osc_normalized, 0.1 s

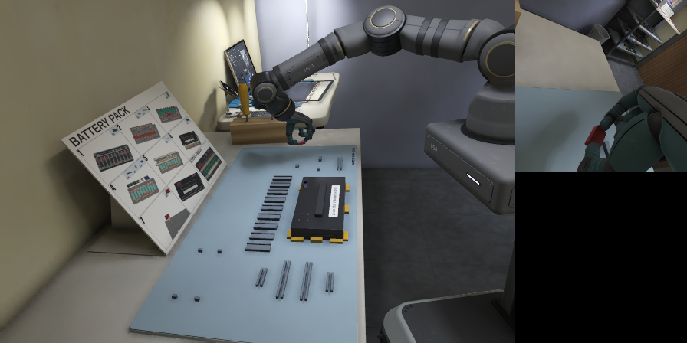R 446 -273 52, 1 -1 -100, -93 -37 0, 11, tips 15 23 91, 14 55 92, 5 38 53. Base. Camera 581 723 481, 0 -89 -45, -99 6 -12

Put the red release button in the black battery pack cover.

[0.022, 0.148, 0.000, -0.006, 0.001, 0.095, 1.00, 0.000, 0.000, 0.000, 0.000, 0.000, 0.000, 0.000, 0.000, 0.000, 0.000, 0.000, 0.000]
